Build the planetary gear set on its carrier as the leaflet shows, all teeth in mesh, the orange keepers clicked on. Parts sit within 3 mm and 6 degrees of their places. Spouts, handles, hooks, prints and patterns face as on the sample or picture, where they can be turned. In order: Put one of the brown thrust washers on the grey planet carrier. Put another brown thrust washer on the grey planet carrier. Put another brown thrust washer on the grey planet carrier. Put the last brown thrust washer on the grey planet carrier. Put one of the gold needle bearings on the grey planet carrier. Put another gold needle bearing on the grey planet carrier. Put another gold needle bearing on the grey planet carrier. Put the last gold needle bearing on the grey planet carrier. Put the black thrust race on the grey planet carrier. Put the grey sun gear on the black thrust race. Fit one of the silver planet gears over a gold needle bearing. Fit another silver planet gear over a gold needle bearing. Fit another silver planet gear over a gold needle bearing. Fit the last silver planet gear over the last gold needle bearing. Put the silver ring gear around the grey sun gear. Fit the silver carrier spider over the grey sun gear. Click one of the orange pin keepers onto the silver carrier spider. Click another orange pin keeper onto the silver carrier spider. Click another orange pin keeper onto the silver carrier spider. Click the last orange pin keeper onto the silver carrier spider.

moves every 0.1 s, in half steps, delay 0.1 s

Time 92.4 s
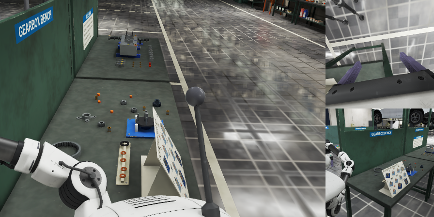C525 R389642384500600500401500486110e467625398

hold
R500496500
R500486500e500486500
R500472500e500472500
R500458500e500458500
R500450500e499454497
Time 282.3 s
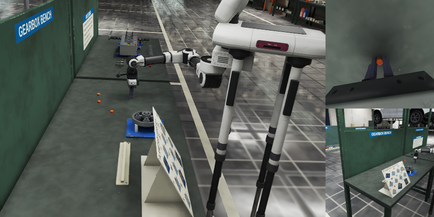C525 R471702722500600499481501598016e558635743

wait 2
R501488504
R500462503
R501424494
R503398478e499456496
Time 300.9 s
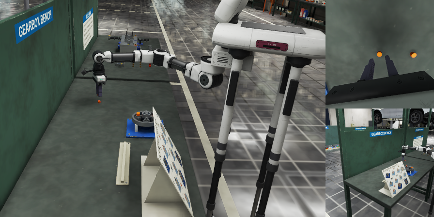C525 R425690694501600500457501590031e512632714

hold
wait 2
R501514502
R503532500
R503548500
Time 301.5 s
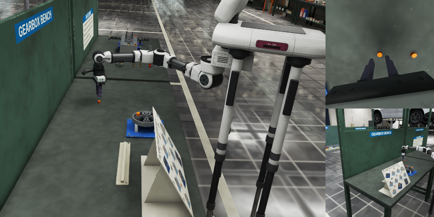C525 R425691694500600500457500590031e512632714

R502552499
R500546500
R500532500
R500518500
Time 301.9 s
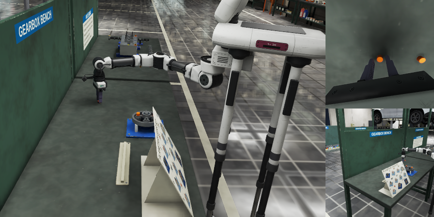C525 R425700694501600500457501590031e513637715

R500510500
hold
R500506500502498499500
R500506500502498499477
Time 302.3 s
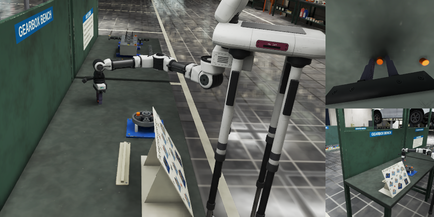C525 R425702694500600499457501590031e513638715

hold
hold
hold
hold
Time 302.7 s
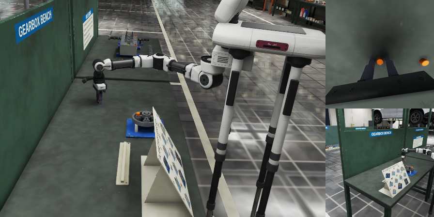C525 R425702693501600500456501590024e512638715

hold
hold
hold
R498486504
R500464503
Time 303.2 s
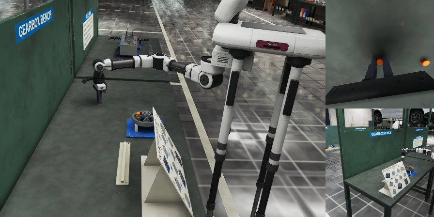C525 R425702693501600500456501590016e512638714

R505428496500494500500
R513406488500488500500e510462507
R531400475500478500500e519456516
R549414456500470500500
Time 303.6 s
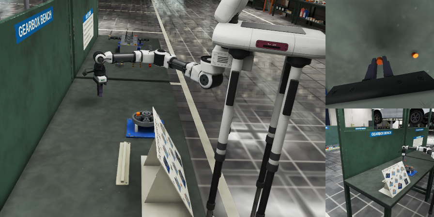C525 R427688692500600500452500587016e513632715

R566436441500466500500
R576454431499466498500
R582474426499466498500
R584486422499466498500
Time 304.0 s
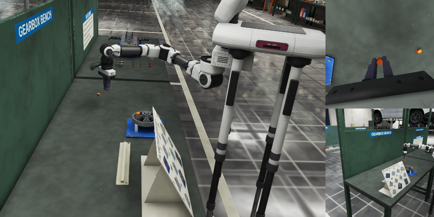C525 R440676681500600501433500574016e520625720

R586496421499468498500
R586500421499468498500
R586502421499466498500
R586502421499466498500
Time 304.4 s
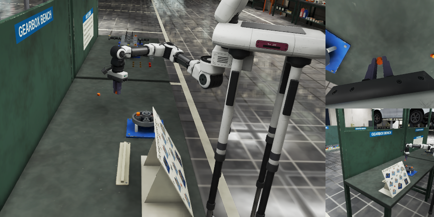C525 R457675665500600501418500557016e525623724

R586500421499466498500
R587500423499466498500
R586500421499466498500
R584500422499466498500e482504486
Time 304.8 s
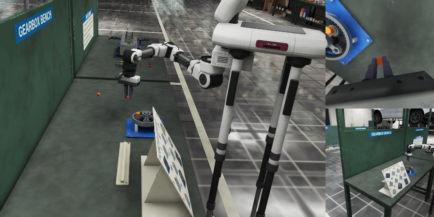C525 R474675650500600501407500536016e525622725

R586502421499466498500
R586502424499468498500
R574504432500474500500
R561506445500482500500
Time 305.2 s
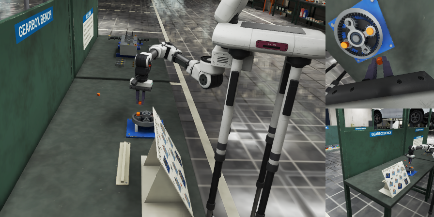C525 R491675635500600501401500514016e521622721

R538512464499490498500
R520516483499496498500
R506516495
R502512499
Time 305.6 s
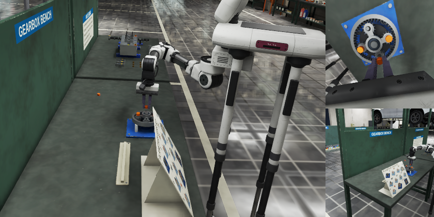C525 R498677629501600501400501508016e517622717

hold
hold
hold
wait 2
R497506500
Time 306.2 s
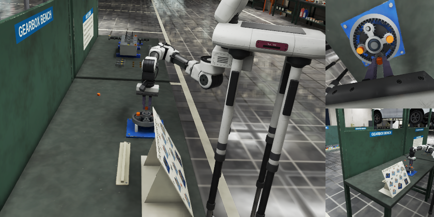C525 R498679629501600500400501508016e517623717

R497510500
R500514500
R500516500
R500520500
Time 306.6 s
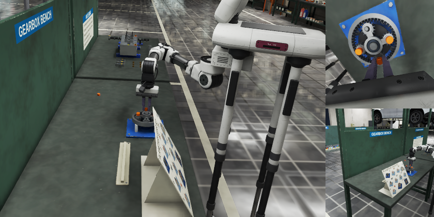C525 R498681629501600500400500508016e516623717

R500520500
R500520500
R500528500
R500532500
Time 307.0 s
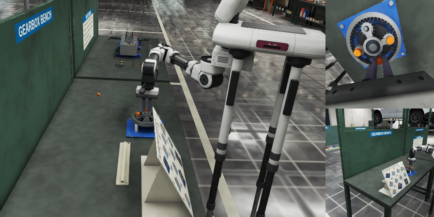C525 R498682629500600500400500508016e516624717

R500534500
R501536502
R500534500
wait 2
R500522500
R501512502
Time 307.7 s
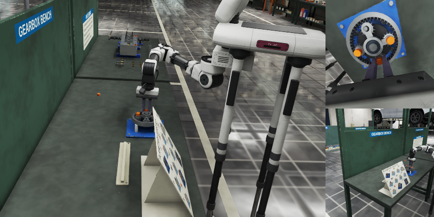C525 R498682629500600500400500508016e516624717

R500504500
R500500500
R500498500
hold
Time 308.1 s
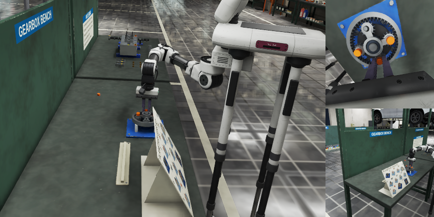C525 R498682629501600500400501508016e516624717

hold
R500498500500500500510
R500498500500500500506
hold
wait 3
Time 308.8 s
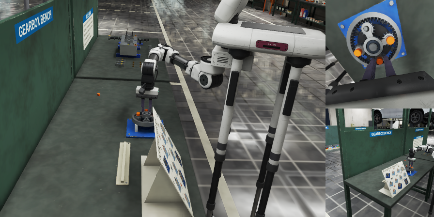C525 R498682629501600500400501508022e516624717

R498492504
R495474506
R479464525
R455468556
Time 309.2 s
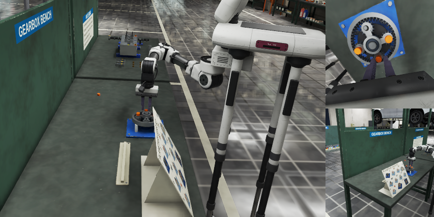C525 R497679629501600500400501508022e517623717

R434480582500500500509
R425492590e541522542
R425498590
R425502590
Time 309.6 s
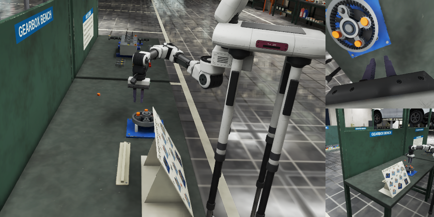C525 R485675645501600500400501508031e524624724

R426502592
R425502593
R424500592
R425500590
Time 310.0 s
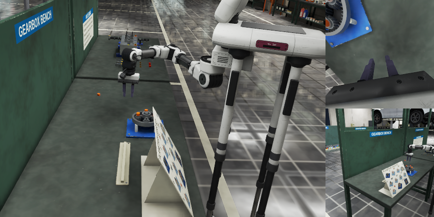C525 R469675663501600500400501507031e530627729

R425500590
R425502590
R425500590
R424500589
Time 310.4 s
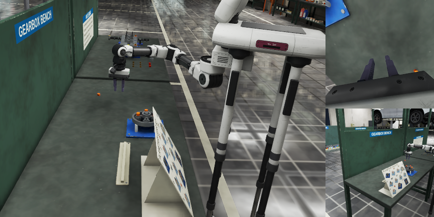C525 R454675681501600499400501507031e530628729

R425500590
R425502590
R425504590503500500500
R424506589
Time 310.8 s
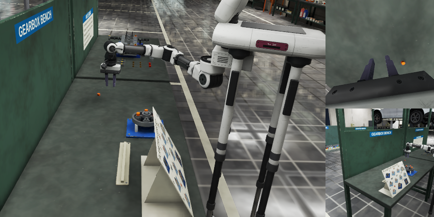C525 R440676700501600499400501507031e526628726

R423514587
R424524586
R436538575
R452554556
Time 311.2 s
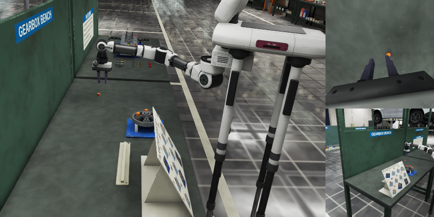C525 R425679717501600499400501507031e515629717

R468556534
R484546515
R492528503
R499516498
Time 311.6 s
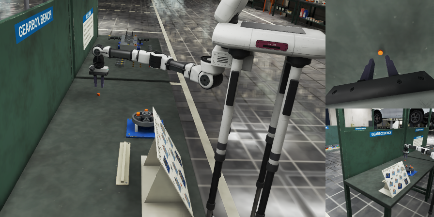C525 R419689723501600500400501508031e508634709

R499508498500500500500
hold
hold
R499500498
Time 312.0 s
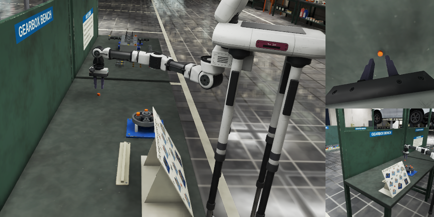C525 R419690723501600500400501508031e508635709

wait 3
R500514500
R499530498
R497548500
R497554500
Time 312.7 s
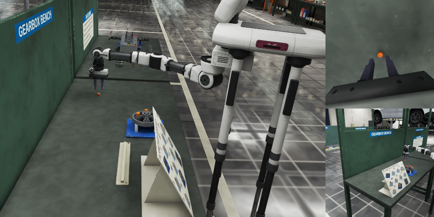C525 R419693723501600500400501508031e508637709

R499546498
R500532500
R500516500
R501510502
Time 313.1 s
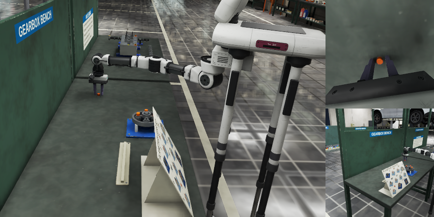C525 R419702723501600500400501508031e507641708

hold
hold
R500506500
R500506500502500499477
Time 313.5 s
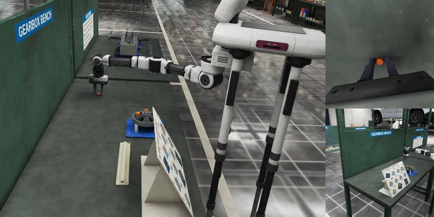C525 R419702723500600500400500508031e508642709

hold
hold
R500508500
hold
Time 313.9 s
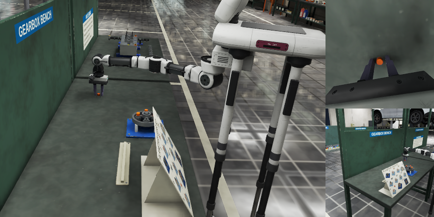C525 R419702723500600500400500508026e508641709

hold
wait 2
R503486500
R503460498
R505422494
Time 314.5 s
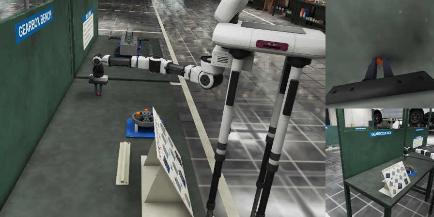C525 R419702723501600500400501508016e508641708

R511400482
R526400461
R542416439
R556438421
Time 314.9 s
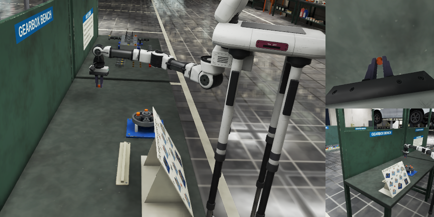C525 R421685719500600501400500508016e511632712

R563458411497500500500e547486547
R566476404e541496539
R568490400e533500531
R569496399
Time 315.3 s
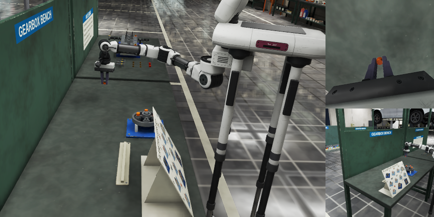C525 R433675703500600501400500507016e520628722

R569500399
R568502400
R567502398
R569500399
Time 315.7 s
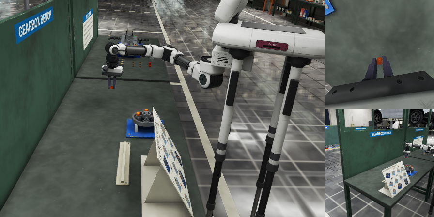C525 R447675683500600501400500507016e525628726

R569500399
R569500399
R567500398
R567500398
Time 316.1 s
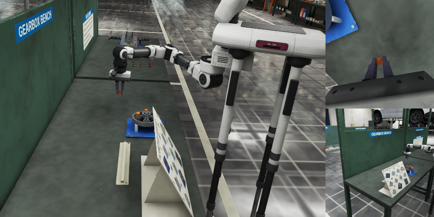C525 R461675663501600501400501507016e525626725

R568500400
R569500402
R571500400
R568500400
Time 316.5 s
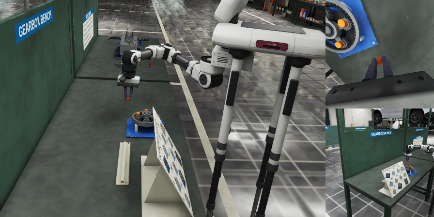C525 R474675644501600501400501508016e520624721

R568500400
R568500400e453494443
R567502403
R563504411
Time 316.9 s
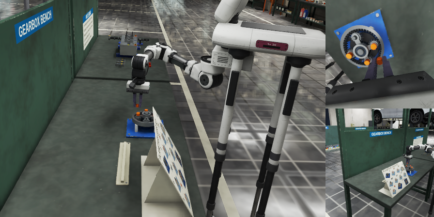C525 R488675624501600501400501508016e511622710

R553506423
R535512449
R518516474
R506516491498500501500
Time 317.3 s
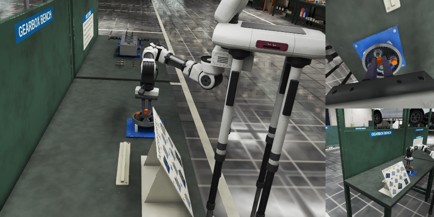C525 R499676609501600501400501508016e504620698

R502512499
hold
R498502501
hold
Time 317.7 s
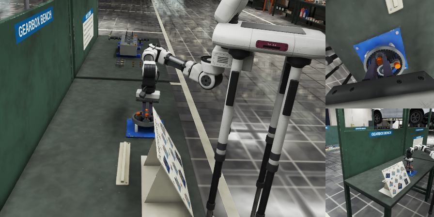C525 R500678608500600501400500508016e503621698

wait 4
R500504500
R500510500
R500516500
R501518502
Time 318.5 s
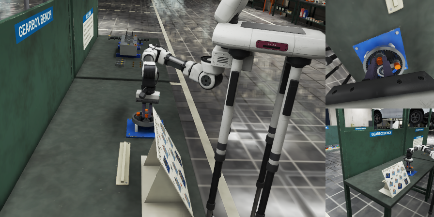C525 R499680608500600501400500508016e503621698

R503518500
R502522499
R500522500
R500526500
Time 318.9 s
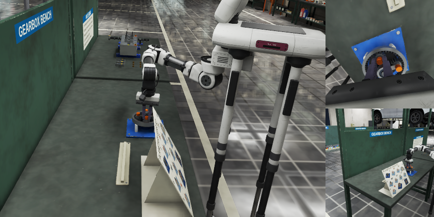C525 R499682608500600501400500508016e503623698

R500530500
R500534500
hold
hold
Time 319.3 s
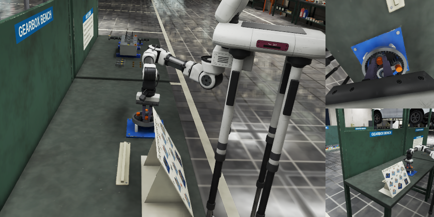C525 R499682608499600500400499508016e503623698

R502522499
R502510499
R502504499
R502498499
hold
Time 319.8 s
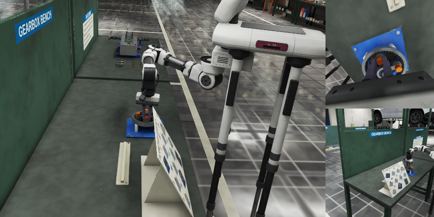C525 R499682608500600501400500508016e503623698

hold
hold
R502498499499500498510
R502498499499500498506
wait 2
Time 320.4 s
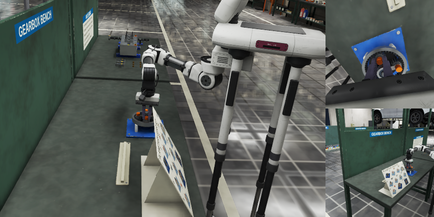C525 R499682608501600501400501508016e503623698

hold
hold
R498488501
R500468500
R500440500
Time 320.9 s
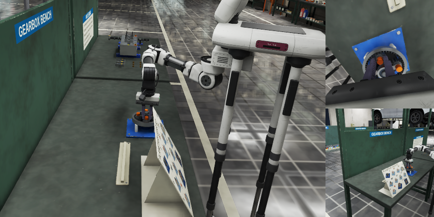C525 R500682608501600500400501508022e503622698

R504412502
R512402506
R526410511
R530434513
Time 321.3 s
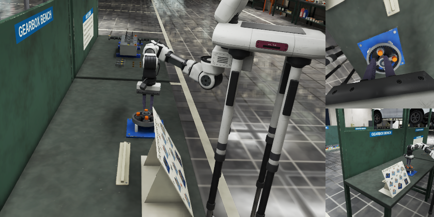C525 R500666608501600500400501508022e505615698

R527458513
R519478508
R512488506
hold
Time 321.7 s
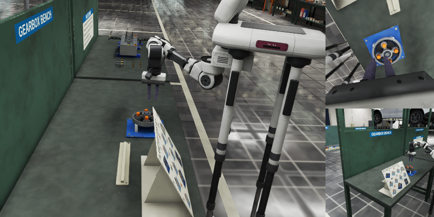C525 R506656610501600500400501508022e508610700

R501498502
hold
hold
hold
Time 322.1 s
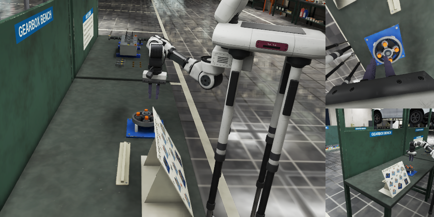C525 R506655611501600500400501507022e508610700

hold
hold
hold
hold
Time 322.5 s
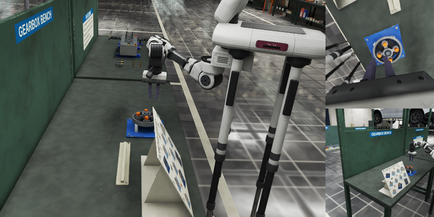C525 R506655611501600500400501507022e508610700

hold
